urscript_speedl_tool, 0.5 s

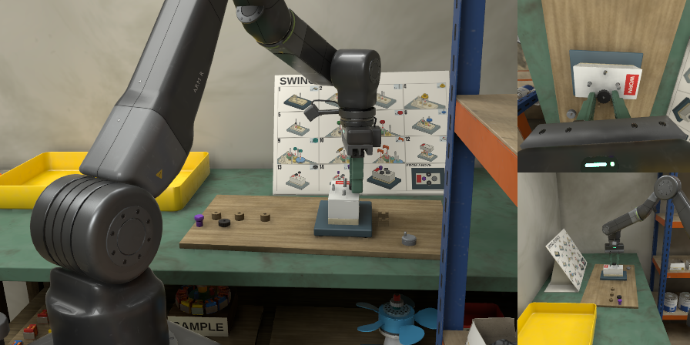R 176 371 1100, -1 100 0, 4 0 100, 30. Base. Camera 467, -1 30 96, 100 4 0

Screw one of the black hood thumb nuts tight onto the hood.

speedl(in_tool([0.000, 0.000, 0.001, 0.01, -0.01, -1.37]), a=5)
rq_move(216)
set_base([0.000, 0.000, 0.000])
